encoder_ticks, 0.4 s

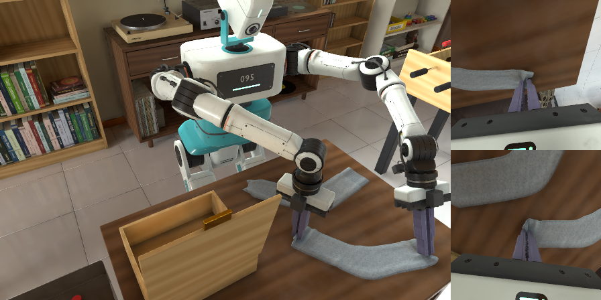R joints 110 4 -125 58 -56 73 -76, 579 -52 14, 4 2 -100, 87 50 4, 4. L joints 102 21 -122 51 -74 46 -156, 752 212 18, 53 -9 -84, 10 99 -4, 8. Torso joints 221. Base. Camera 996 -451 718, -72 32 -62, 40 92 0
3297,2093,631,2713,1415,2874,1182,4,3212,2289,658,2633,1209,2566,275,8,221,0,0,2048

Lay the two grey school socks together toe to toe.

3299,2092,633,2711,1416,2878,1182,3,3217,2290,659,2638,1209,2570,276,3,221,0,0,2048
